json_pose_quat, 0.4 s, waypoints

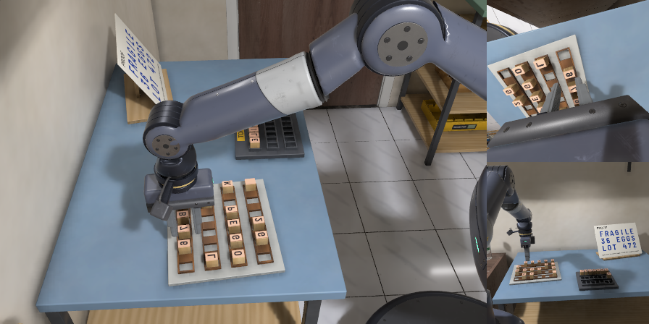R 667 166 63, -1 0 -100, 91 41 -1, 31. Camera 406 643 698, 22 -71 -67, -96 -29 -1
{"arm": {"position": [0.667, 0.166, 0.063], "rotation": [0.003, -0.544, -0.839, 0.004], "gripper": 0.031}}

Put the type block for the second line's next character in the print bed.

{"arm": {"position": [0.669, 0.182, 0.054], "rotation": [0.004, -0.544, -0.839, 0.002]}}
